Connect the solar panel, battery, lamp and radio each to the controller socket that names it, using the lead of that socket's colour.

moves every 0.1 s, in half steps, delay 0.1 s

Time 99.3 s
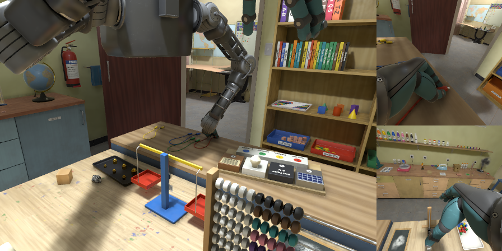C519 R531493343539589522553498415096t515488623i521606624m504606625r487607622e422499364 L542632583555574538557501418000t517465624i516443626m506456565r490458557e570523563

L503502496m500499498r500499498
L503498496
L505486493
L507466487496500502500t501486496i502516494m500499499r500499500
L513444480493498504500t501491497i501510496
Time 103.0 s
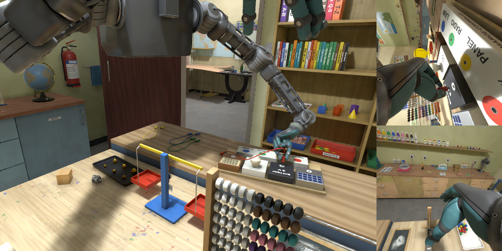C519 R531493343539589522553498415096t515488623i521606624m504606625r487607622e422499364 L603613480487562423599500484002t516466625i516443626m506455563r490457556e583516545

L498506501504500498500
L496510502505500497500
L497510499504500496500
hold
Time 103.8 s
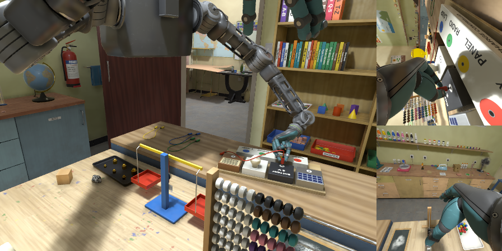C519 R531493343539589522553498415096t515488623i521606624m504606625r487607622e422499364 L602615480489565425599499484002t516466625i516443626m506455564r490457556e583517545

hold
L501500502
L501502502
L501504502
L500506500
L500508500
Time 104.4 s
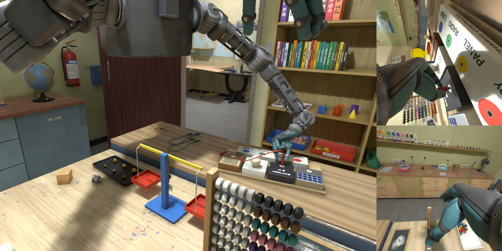C519 R531493343539589522553498415096t515488623i521606624m504606625r487607622e422499364 L603616480489565425599498484002t516466625i516443626m506455564r490457556e583517545

L497508499
L497508499
L497506499t503489497i501510497
L497506499t504488496i502512496m500500499
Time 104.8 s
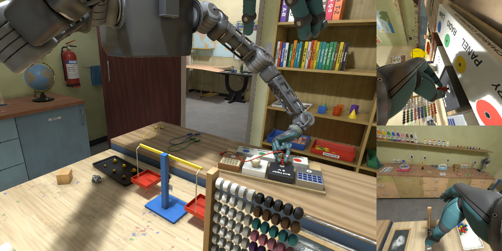C519 R531493343539589522553498415096t515488623i521606624m504606625r487607622e422499364 L603617480489565425599499484001t515465624i516442626m506455564r490457556e583518544

Lt505486495i502514495
Lt505485495i503516495
L498504501t505484494i503518493
Lt505483494
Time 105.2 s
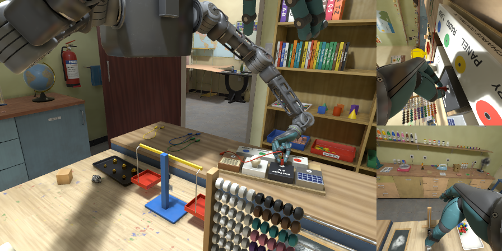C519 R531493343539589522553498415096t515488623i521606624m504606625r487607622e422499364 L602617480489565424599499484000t515464624i516442626m506455563r490457556e583518544

hold
hold
L499506498
L499508498
hold
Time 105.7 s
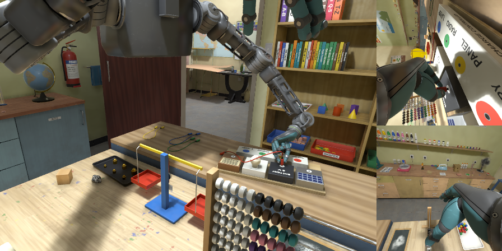C519 R531493343539589522553498415096t515488623i521606624m504606625r487607622e422499364 L602617480489565425599499484000t515464624i516443626m506455563r490457556e583518544

hold
Lt505486495i503514495
Lt502495498i501505498
L500504500t500501500i500499500
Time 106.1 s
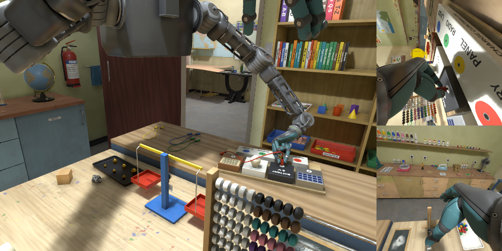C519 R531493343539589522553498415096t515488623i521606624m504606625r487607622e422499364 L602618480489565424599499484000t515464624i516443626m506455563r490457556e583518543

Lt500503500i499498500
Lt500505500i499496500
Lt501508500i499492499m500502503r500502504
Lt500506500i499494499m500501507r500501505
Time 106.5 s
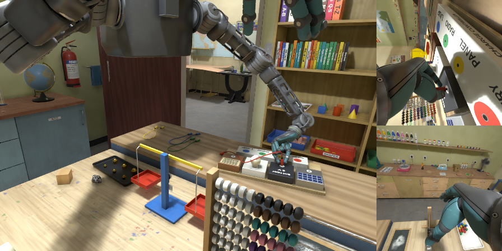C519 R531493343539589522553498415096t515488623i521606624m504606625r487607622e422499364 L602618480489565425599499484005t514467624i515440626m506455563r490457556e582519543

Lt501502501m500500505r500501505
Lt500499500i500500501m500500503r500501505
L500496500t500499500i500501500m500500502r500501505
L500490500r500501504
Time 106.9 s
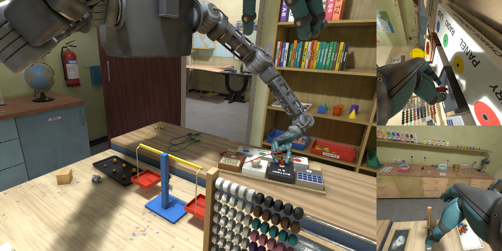C519 R531493343539589522553498415096t515488623i521606624m504606625r487607622e422499364 L602618480489565425599499484012t515472624i515433626m507457568r490458562e582519543

L499480498m500500502
L499470498m500500502
L498470496m500500502
L498476496m500500502
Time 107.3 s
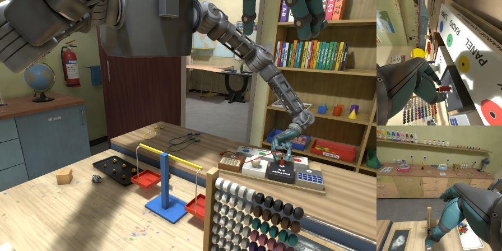C519 R531493343539589522553498415096t515488623i521606624m504606625r487607622e422499364 L602615480489565425599498484011t515472624i515434625m507457570r490459566e583516546

L496488497m500500502
Lm500500502
L500500500
Lm499499502
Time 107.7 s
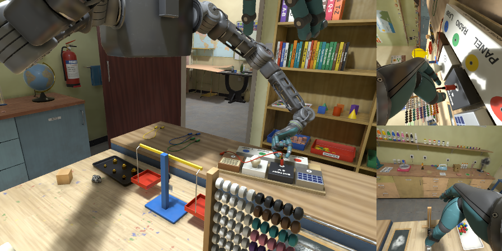C519 R531493343539589522553498415096t515488623i521606624m504606625r487607622e422499364 L602611480489565425599498484011t515472624i515434625m507457573r490459566e584513548

hold
Lt500496500i500505500
L497502499
L496502497i501505500
Lt500497500i501505500
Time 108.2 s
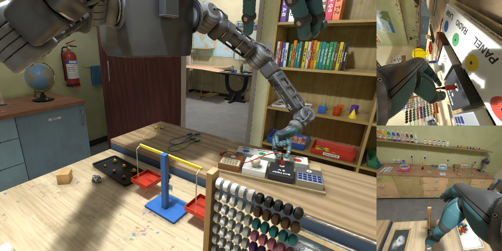C519 R531493343539589522553498415096t515488623i521606624m504606625r487607622e422499364 L602611479489565425599498484006t515468624i515438625m506456575r490459566e584513548

Lt500497500i501505500
Lt500497500i500505500
Lt500496500i500505500
Li500505500
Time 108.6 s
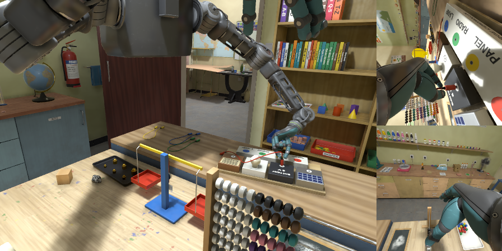C519 R531493343539589522553498415096t515488623i521606624m504606625r487607622e422499364 L601612479489565425599499484000t515465624i516444626m506456575r490459566e584514548

Lt500496500i501506499
Lt500501500i501506499
L503502501t500496499i501506498m500500499
L504502500t501491497i502510496m501500497r500500497
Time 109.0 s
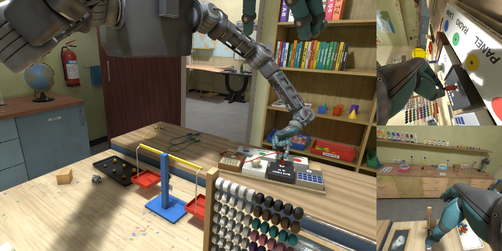C519 R531493343539589522553498415096t515488623i521606624m504606625r487607622e422499364 L601611479489565425599499484000t515465625i516447626m506456575r490459566e584513548

L506504499t501489497i502510496
L506506499t501489497i502511496m500500497r500500497
L505508502t501489497i502512496m500500497r500500497
L501512502t501488496i502513495m500500497
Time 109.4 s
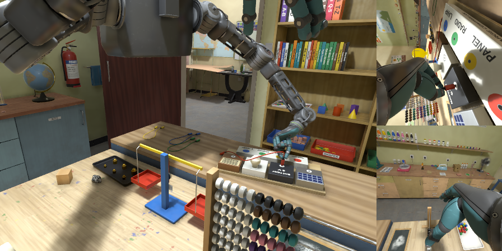C519 R531493343539589522553498415096t515488623i521606624m504606625r487607622e422499364 L603612479489565425599499484000t515463624i517447626m506456571r490459562e584514547

L499516503m500500497r500500497
L497518504m500500497r500499497
L496518504
L495518503m500500497r500499497
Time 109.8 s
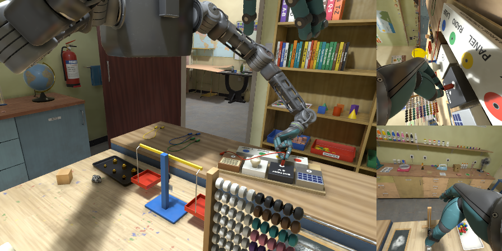C519 R532493343539589522553498415096t515488623i521606624m504606625r487607622e422499364 L603613479489564424599499484000t512463624i516447626m506456567r490459559e584515546

hold
L495514503m500500497r500499498
hold
hold
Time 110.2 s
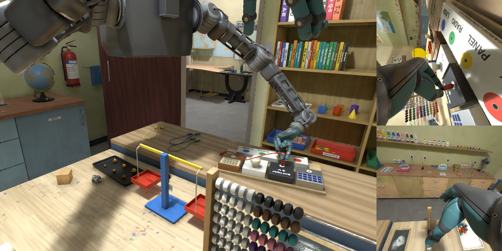C519 R532493343539589522553498415096t515488623i521606624m504606625r487607622e422499364 L603613479488564424599499484000t511463624i516447626m506456564r490458556e584516545

L496508502m500499499r500499500
L498502501
L497504504
L494508505
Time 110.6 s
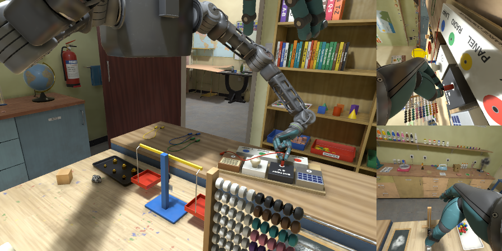C519 R531493343539589522553498415096t515488623i521606624m504606625r487607622e422499364 L603614479488565424599499484000t512463624i516447626m506455563r490457556e584516545

hold
L496508502
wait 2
L498504501
L498502501
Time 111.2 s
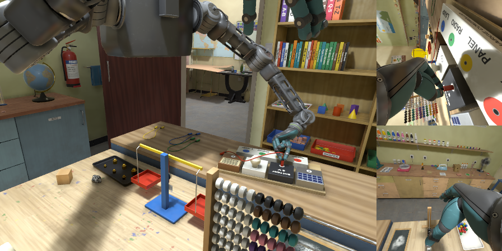C519 R532493343539589522553498415096t515488623i521606624m504606625r487607622e422499364 L602614480489564424599499484000t511463624i516447626m506455563r490457556e583516546

L500500500
L502500499
L502500499
L500500500
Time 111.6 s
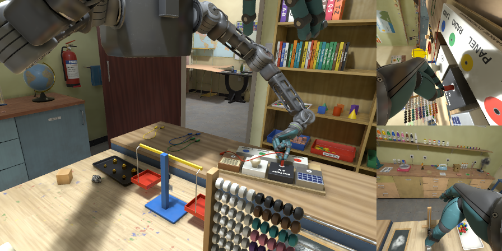C519 R531493343539589522553498415096t515488623i521606624m504606625r487607622e422499364 L602614479489565425599499484000t512463624i517447626m506455563r490457556e584516546

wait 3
Lt503494498i501507497m500500502r500501502
L500500500t503503500i500496500m500500504r500503506
Lt502509501i498488500m500503508r500501507
Lt502510501i498487500m500501509r500502507
